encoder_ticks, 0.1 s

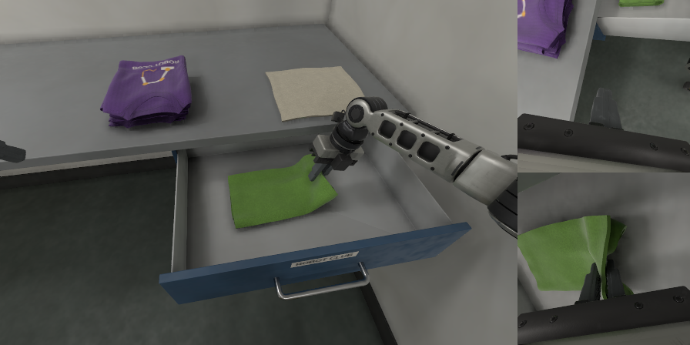R joints 58 28 -66 64 77 -74 16, 539 -149 708, 1 31 -95, 21 -93 -30, 11. L joints 81 96 -81 110 104 -60 -73, 412 406 911, 43 -31 -85, -90 -18 -39, 0. Torso joints 331. Base. Head 0 49. Camera 118 0 1201, 66 0 -75, 0 -100 0
2703,2370,1298,2776,2928,1205,2235,11,2971,3143,1123,3299,3232,1365,1214,0,331,0,0,2048,2048,2602

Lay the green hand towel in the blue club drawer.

2698,2364,1296,2752,2924,1213,2217,6,2971,3143,1123,3299,3232,1365,1213,0,331,0,0,2048,2047,2601
